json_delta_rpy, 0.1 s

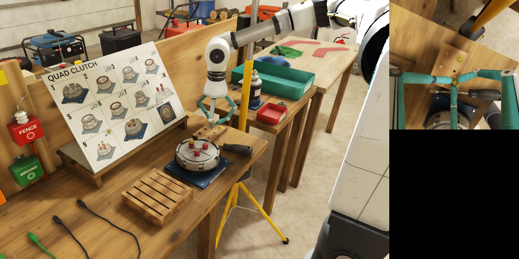R 495 -349 25, 0 0 -100, -99 16 0, 15, tips 0 -12 166, 14 7 167, -13 6 167. Base. Camera 59 414 591, 48 -69 -54, -82 -57 0

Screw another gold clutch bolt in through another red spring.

{"arm": {"position": {"x": -2.4, "y": 7.2, "z": 7.3}, "rotation": {"roll": 0.1, "pitch": -0.1, "yaw": 9.9}, "grip": 0.00}}
